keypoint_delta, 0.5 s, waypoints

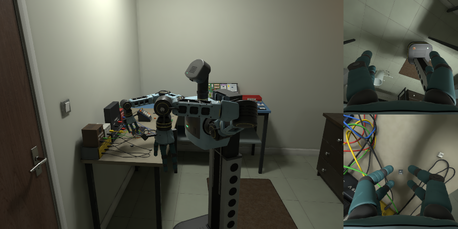R -296 682 1677, 16 98 15, 66 1 -75, 29, tips 19 -22 131, 19 22 131, -19 22 131, -19 -22 131. L -34 471 855, 0 100 0, -34 0 94, 112, tips 19 66 131, 19 -66 131, -19 -66 131, -19 66 131. Base. Camera 1600, 0 31 95, 100 1 0

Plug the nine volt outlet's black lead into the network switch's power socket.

R496599501507500500505499499t500501500i500500500m500500500r500501500 L499500500 B500500500
